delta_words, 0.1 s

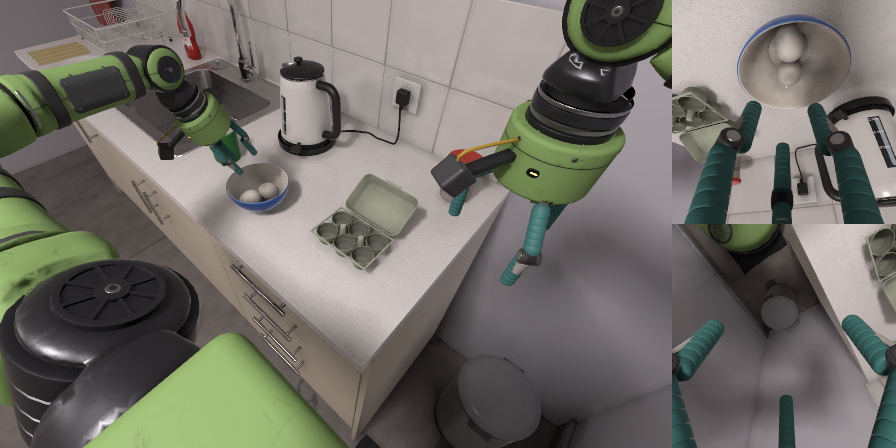R 185 283 235, 0 100 0, -74 0 68, 102. L -203 417 567, 32 91 26, -81 12 58, 47. Camera 579, 0 74 67, 100 0 0

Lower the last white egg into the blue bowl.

R right 0 tipaway 0 open 1 L left 23 up 31 near 26 tipaway 0
